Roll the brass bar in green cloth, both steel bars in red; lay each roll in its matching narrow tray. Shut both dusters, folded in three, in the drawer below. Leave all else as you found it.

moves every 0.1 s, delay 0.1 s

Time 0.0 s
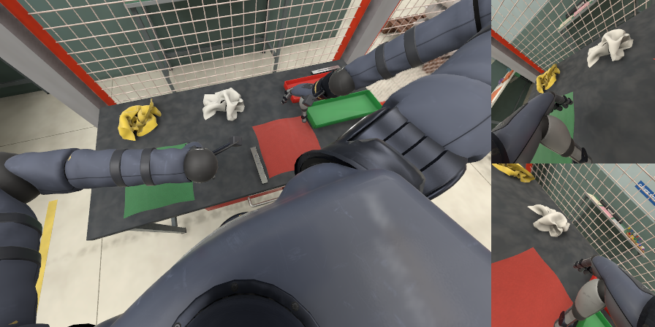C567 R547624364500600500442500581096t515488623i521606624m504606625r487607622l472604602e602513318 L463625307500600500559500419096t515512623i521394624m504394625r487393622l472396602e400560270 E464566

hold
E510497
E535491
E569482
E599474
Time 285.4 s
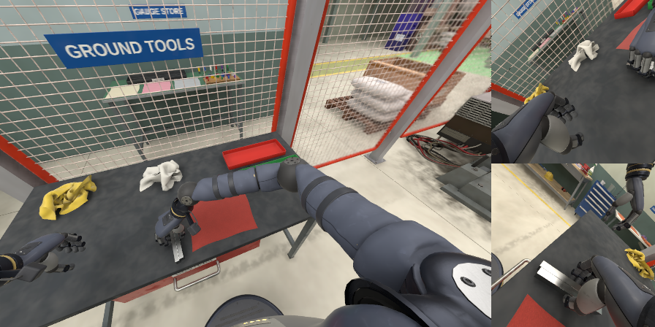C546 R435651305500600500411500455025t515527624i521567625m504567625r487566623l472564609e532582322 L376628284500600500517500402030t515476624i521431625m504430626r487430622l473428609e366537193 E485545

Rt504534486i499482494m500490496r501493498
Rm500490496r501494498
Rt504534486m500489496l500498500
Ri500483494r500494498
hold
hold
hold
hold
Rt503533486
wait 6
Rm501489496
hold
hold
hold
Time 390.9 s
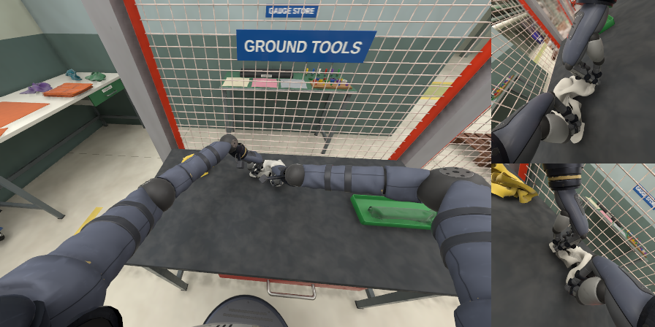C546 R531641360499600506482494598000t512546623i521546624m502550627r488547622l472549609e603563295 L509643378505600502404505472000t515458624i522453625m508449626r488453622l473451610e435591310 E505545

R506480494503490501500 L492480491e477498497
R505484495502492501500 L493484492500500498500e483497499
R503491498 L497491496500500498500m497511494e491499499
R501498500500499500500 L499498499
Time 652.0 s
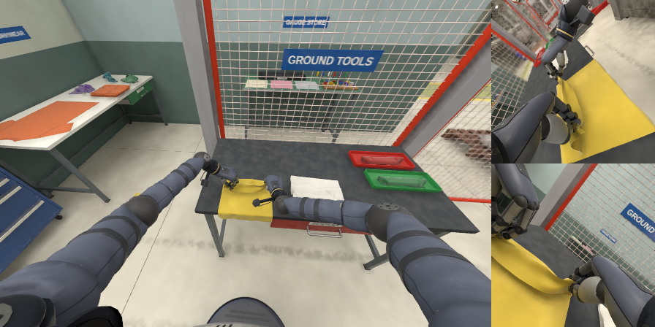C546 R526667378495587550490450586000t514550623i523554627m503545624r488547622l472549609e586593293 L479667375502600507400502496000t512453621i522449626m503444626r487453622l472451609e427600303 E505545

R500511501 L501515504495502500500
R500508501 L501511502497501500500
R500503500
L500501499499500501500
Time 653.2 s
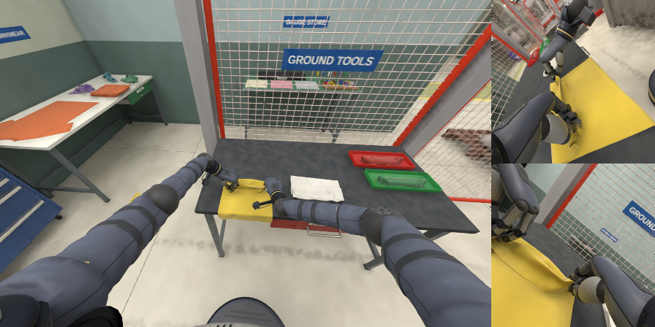C546 R526672378495587550490450586000t514550623i523554627m503545624r488547622l472549609e583596292 L479673376501600500400501499000t512453621i522449625m503444626r487453622l472451609e441594308 E505545

R500499499t505526485i496479490m502495497r500501500l500501500 Lt507477488i498517492m501511494r500499500l500499500
R500498499499500500500t503510494i497492496m501503500r500503499l499506501 L499499499t505493496i499503497m501501497r499489501l498491501
R501498499t501486501i499509499m499517502r500514501l499517501 L499498498t504518503i500485500m501489499r499479501l498479501
R500498498498500500500t501479502i498514499m499520502r499524502l500520500 L499498497t504530503i501478500m502484499r499473500l499477500
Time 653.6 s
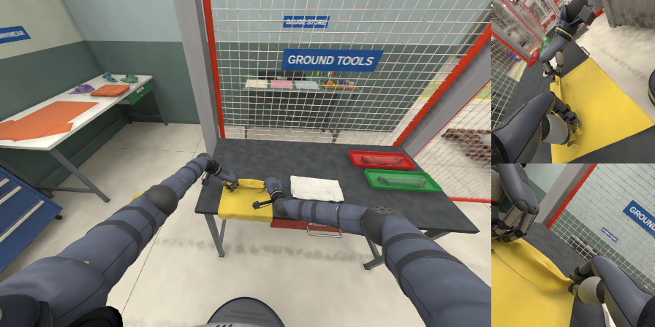C546 R526671377495587549490451586000t514550622i523555626m504547624r488549621l472552610e584596292 L479673375501600500400501499000t511453621i520447625m503442626r487448622l471446610e440595308 E505545

R500498498t501475503i498515499m499517502r500519501 Lt505533504i500480500m501485499r500480500
R500498499499500500500t500478502m501513501r500510499l501506499 L500499499t501520501i500485500m500488500r501489499l501491499
Rt500490500i500504500l501503499 Lt500506500i500494500m500494500l502493499
Rt500497500i501500500
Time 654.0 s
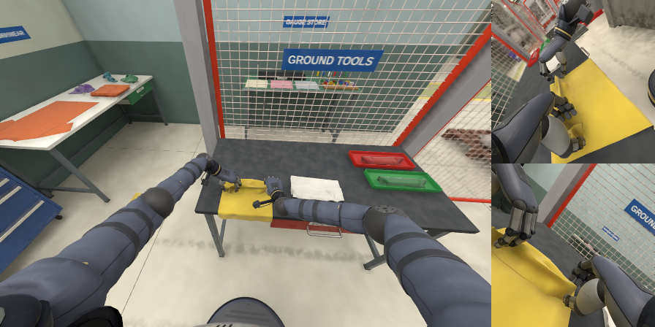C546 R526671377495588547490452587031t515523624i520571625m504568626r487569622l472570609e585595292 L479672375501600500400501499045t515484624i521424625m504424625r487424622l471424609e437596307 E505545

Rl500502500
Ri500499500 Ll500499500
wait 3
R500500499 L500499499
hold
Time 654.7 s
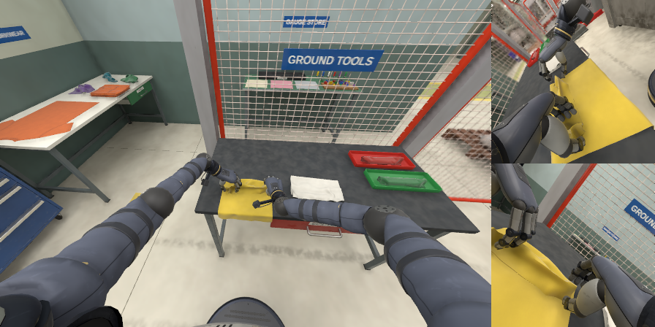C546 R526671377495588547490453587031t515524624i521569625m504570626r487570622l472572609e585595292 L479672375502600500400502499045t515483624i521423625m504423625r487423622l472421609e438596307 E505545

hold
L500500500
hold
R500498497499500500500 L499496499501499499500
R501493491498499500500e509491502 L496490497501496497500
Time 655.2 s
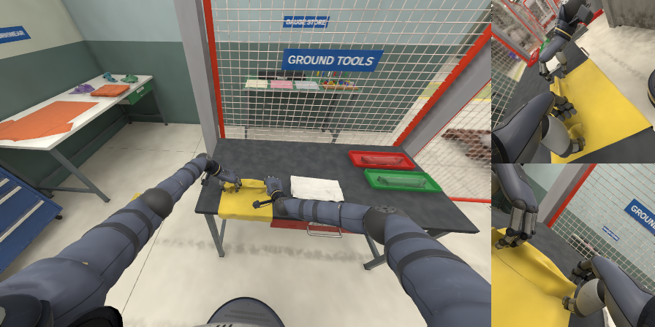C546 R526671376495588547490453588031t515524624i521569625m504570626r487570622l472572609e585595292 L479672374502600500400502499045t515483624i521423625m504423625r487423622l472421609e435598306 E505545

R502489486497497499500 L492486494500492496500
R502485483497496499500 L491482492500488495500
R502484482496496500500 L491481493501486495500
R503483483495496500500 L490482494501485495500
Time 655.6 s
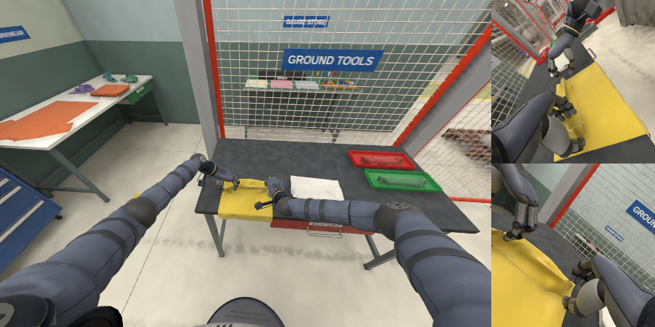C546 R527665370494590543486457589031t515524624i521569625m504570626r487570622l472572609e593589292 L476665372508600502402508485045t515483624i521423625m504423625r487423622l472421609e419603298 E505545

R503485486496496499500 L491485495500487496500e471503483
R502488490497496499500 L492489496500489497500e478500488
R500493493 L495494498501493498500
R500497497499499500500
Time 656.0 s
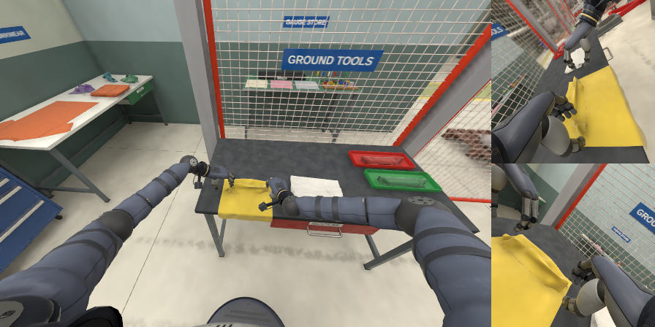C546 R528660365492592538481461590031t515524624i521569625m504570626r487570622l472572609e598584292 L473660370512599504406513468045t515483624i521423625m504423625r487423622l472421609e410604293 E505545

L500500500
hold
hold
hold
